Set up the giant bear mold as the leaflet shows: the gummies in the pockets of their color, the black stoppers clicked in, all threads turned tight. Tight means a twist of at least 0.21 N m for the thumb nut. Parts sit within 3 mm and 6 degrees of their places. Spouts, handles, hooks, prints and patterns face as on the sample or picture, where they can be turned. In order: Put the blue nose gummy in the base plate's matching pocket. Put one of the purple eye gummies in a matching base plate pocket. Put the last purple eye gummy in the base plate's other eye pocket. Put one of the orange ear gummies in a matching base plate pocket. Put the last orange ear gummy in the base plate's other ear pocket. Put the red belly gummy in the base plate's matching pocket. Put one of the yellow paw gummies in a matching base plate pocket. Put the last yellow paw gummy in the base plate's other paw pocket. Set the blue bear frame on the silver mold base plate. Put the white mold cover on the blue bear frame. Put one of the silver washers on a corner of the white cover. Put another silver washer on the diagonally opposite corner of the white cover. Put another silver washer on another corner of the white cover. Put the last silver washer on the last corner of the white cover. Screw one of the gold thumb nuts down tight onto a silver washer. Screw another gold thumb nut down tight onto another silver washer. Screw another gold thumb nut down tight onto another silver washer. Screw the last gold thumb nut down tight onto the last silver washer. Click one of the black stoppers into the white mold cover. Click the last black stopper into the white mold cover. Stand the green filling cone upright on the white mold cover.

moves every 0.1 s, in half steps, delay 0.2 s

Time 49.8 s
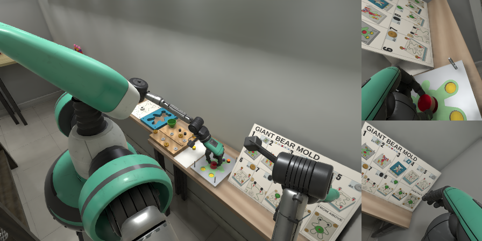C537 R561611315500600500583500555096t515488623i521606624m504606625r487607622l472604602e511626254 L533692415500600499411501545014t515474624i515433625m506455564r490459558l478459553e442615464

L500512500
L500514500
L500512500
hold
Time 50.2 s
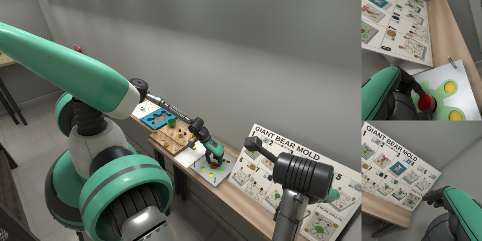C537 R561611315500600500583500555096t515488623i521606624m504606625r487607622l472604602e511626254 L533694415500600499411500545014t515474624i515433625m506455564r490459558l478459553e442616464

hold
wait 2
Lt500494499i500506499
Lt500498500i500502500
Lt500501500i500499500
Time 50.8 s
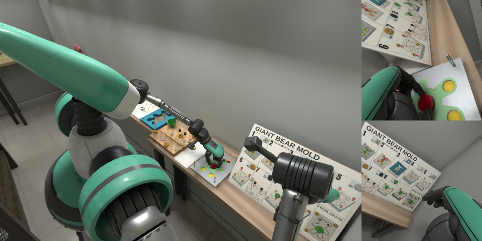C537 R561611315500600500583500555096t515488623i521606624m504606625r487607622l472604602e511626254 L533695415500600499411501545014t515474624i515433625m506455564r490459558l478459553e442616464

Lt500501500i500498500
L500500500t500502500i500498500
Lt500502500i500497500
Lt500504500i500495500
Lt500502500
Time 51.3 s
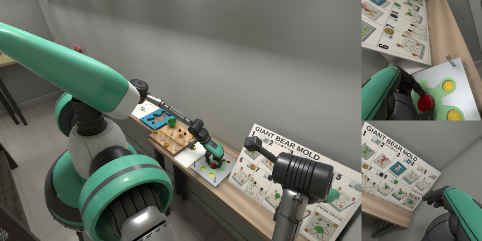C537 R561611315500600500583500555096t515488623i521606624m504606625r487607622l472604602e511626254 L533695415500600499411500545018t515477624i515432625m506456564r490459558l478459553e442616464

Li500496500
hold
L500496500
L499476501i501499500
L495456507500498500500t501497500i500502500m500501510r500501508l501502507
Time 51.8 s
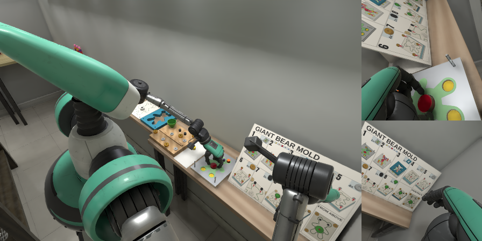C537 R561611315500600500583500555096t515488623i521606624m504606625r487607622l472604602e511626254 L533695415500600499411500545022t514479624i515427625m506456564r490459558l478459553e442616464

L481448530500494500500t501496500i500503500
L464454556500492500500t501492499i500507499m500500505r500500504l500501503
L450472579500490500500t500499500i499500500m500500503r500500502l500500502e429476531
L444488587500490500500t500497499i500504499m500500501l501500500e423478528
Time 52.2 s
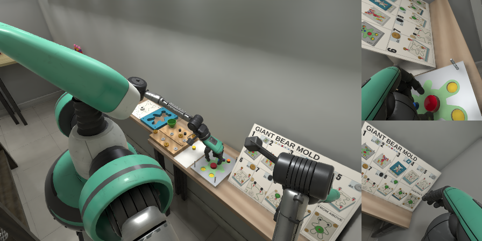C537 R561611315500600500583500555096t515488623i521606624m504606625r487607622l472604602e512626254 L531687418500600500410500543018t515476624i515428625m506457573r490460565l479461559e436612468

L442500589499490501500t500503500i500499500l500500501
L444504587499490501500r500500501
L447514585500490500500i500499501
L450524576501490501500
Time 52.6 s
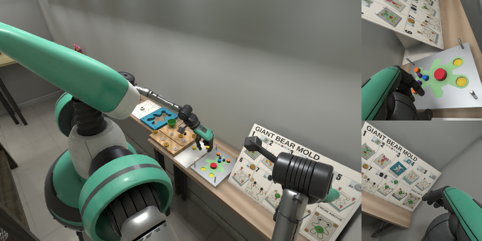C537 R561611315500600500583500555096t515488623i521606624m504606625r487607622l472604602e511626254 L520685436501600499407501536015t515474624i515431625m506457574r490460566l479461559e420609473

L464538553501492501500
L481544530500494500500
L494532511
hold
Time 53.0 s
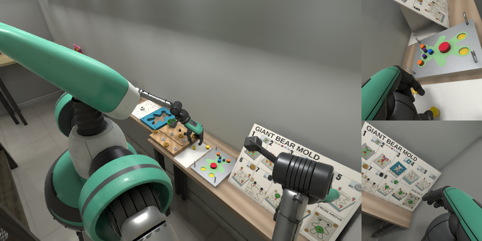C537 R561611315500600500583500555096t515488623i521606624m504606625r487607622l472604602e512626254 L512690449501600499405501531017t515476624i515430626m506457574r490460566l478461559e412611473

L501500499501500501500
hold
hold
L500514500
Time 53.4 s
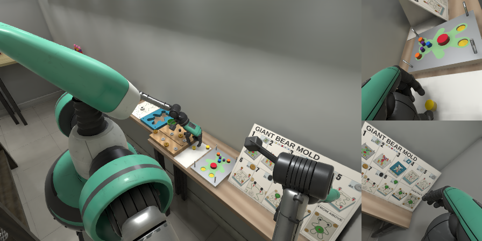C537 R561611315500600500583500555096t515488623i521606624m504606625r487607622l472604602e512626254 L511693450500600500405500530017t515476624i515430626m506457574r490460566l478461559e412612473

L500528500t500498501i500504500
L500528500t500496501i500506500
L500514500t500496500
Lt500494500i500506500
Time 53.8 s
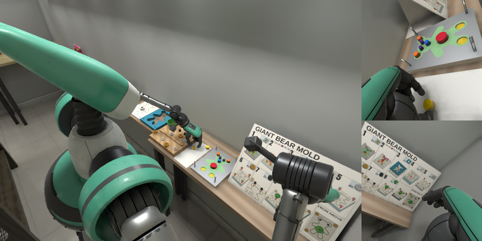C537 R561611315500600500583500555096t515488623i521606624m504606625r487607622l472604602e512626254 L511697450500600500404500530016t515475624i515432626m506457574r490460566l478461559e413613473

Lt499494500i500506500
Li500506500
Lt500498499i500504499
Lt501494498i501508497m500500498r500500498l501500498
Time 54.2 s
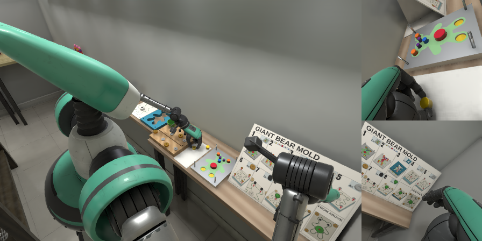C537 R561611315500600500583500555096t515488623i521606624m504606625r487607622l472604602e512626254 L511698450500600500404500530008t515470625i515437626m506457574r490460566l478461559e414613473

Lt501493497i501508497m500500497r500500497
Lt501490497i501509497m500500497l501500497
L500494500m500500497r500500497e501492501
L502474496t501491498m500500497r500500497l500500498e497484503
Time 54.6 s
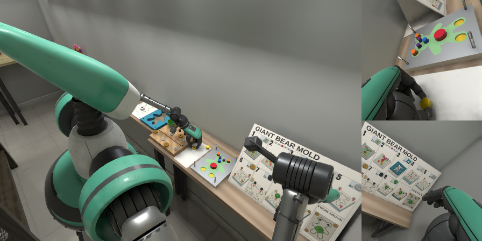C537 R561611315500600500583500555096t515488623i521606624m504606625r487607622l472604602e512626254 L511698450500600500404500530007t515470624i515439625m507457572r490460564l479461558e414613473

L506452486m500500497l500500498e497482503
L517446453m500500497r500500497l500499498e510482502
L529456421e531490499
L537474397m500500497r500499498l500499498e556500493
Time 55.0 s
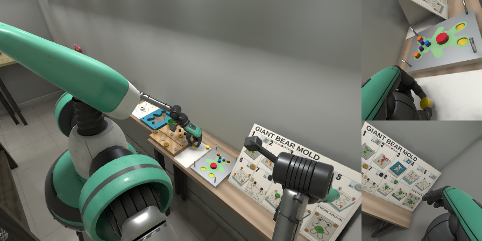C537 R561611315500600500583500555096t515488623i521606624m504606625r487607622l472604602e511626254 L512692448500600500404500529007t515470624i515439625m507456568r490460561l479460555e414610473

L543490392
L543500389
L540500389m500499499r500499499
L540500389
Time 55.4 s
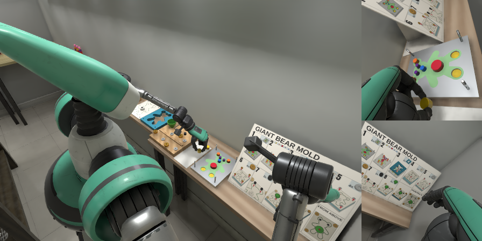C537 R561611315500600500583500555096t515488623i521606624m504606625r487607622l472604602e512626254 L520687428500600500405500530007t515470624i515439625m507456565r490459559l478459553e426612471

L539506396e579520465
L530520420e560524468
L519532449e538526474
L507528475
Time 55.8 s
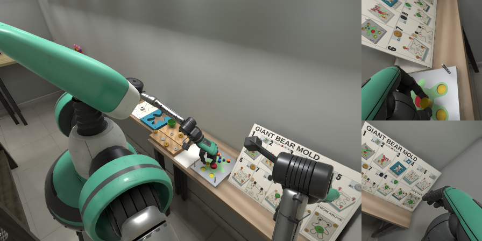C537 R561611315500600500583500555096t515488623i521606624m504606625r487607622l472604602e512626254 L527688406500600500405500530008t515470624i515439625m507455565r490458558l478459553e441617464

L502510493499500499500
hold
hold
L500500500
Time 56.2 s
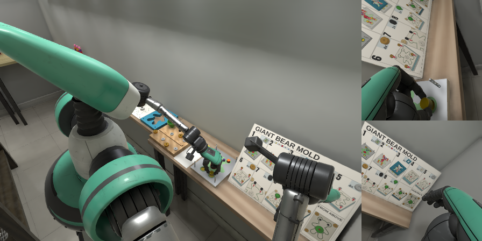C537 R561611315500600500583500555096t515488623i521606624m504606625r487607622l472604602e511626254 L529692402500600499405500530008t515470624i515439625m507455565r490458558l478459553e443619463

L500504500
L503508500
L501512501
L500514500
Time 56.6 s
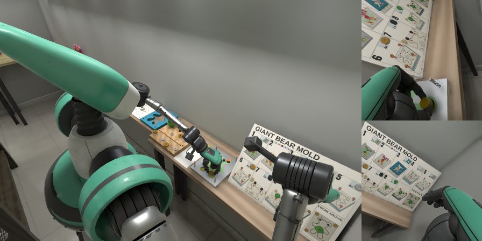C537 R561611315500600500583500555096t515488623i521606624m504606625r487607622l472604602e511626254 L529693402500600499405500530008t515470624i515439625m507455565r490458558l478459553e443620462

L499512501
hold
hold
L500502500t501493499i501506499r500499499
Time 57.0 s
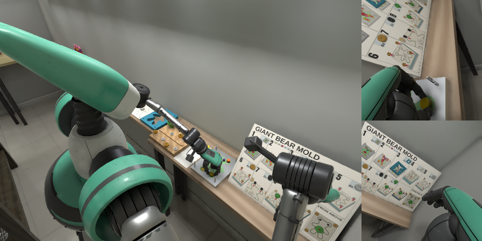C537 R561611315500600500583500555096t515488623i521606624m504606625r487607622l472604602e511626254 L529695402500600499405501530008t515470624i515439625m507455565r490458558l478459553e443621462

Lt500498500i500502500r500499500
L500500500t500501500i500499500r500501500
Lt500501500i500498500r500501500
Lt500502500i500498500
Lt500502500i500497500
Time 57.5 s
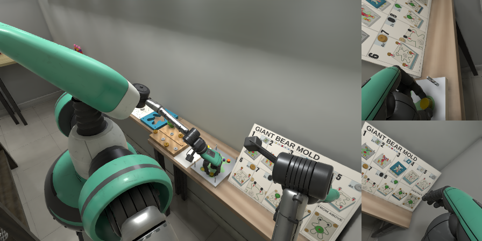C537 R561611315500600500583500555096t515488623i521606624m504606625r487607622l472604602e511626254 L529695402500600499405500530010t515472625i515438626m507455565r490459558l478459553e443621462

Lt500504500i499496500
Li499495500
hold
Lt501502499
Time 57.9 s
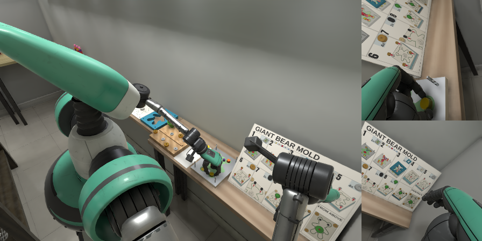C537 R561611315500600500583500555096t515488623i521606624m504606625r487607622l472604602e511626254 L529695402500600499405500530014t515475625i515435625m507455565r490459558l478459553e444621462

L500496500t500502499i500498500
L499478501500498500500t500501500
L500454506500496500500t500498500m500500501r500500501l500500501
L501436528500488500500m500499503r500501504l500501504
L501432555500482500500t499500500i500498500m500500506
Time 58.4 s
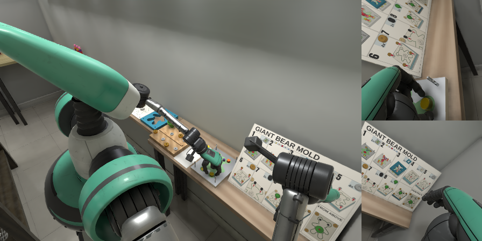C537 R561611315500600500583500555096t515488623i521606624m504606625r487607622l472604602e511626254 L529692402500600499404500529018t515477624i515432625m507455565r490459558l478459553e443619463

L501450582500478500500t499501500m500501503l500500503e462466526
L501472598500478500500m499500502r500500502l500500502e462470523
L501490606500478500500m499501504r500500502
L501498609500480500500m500501504r500500502l500500502
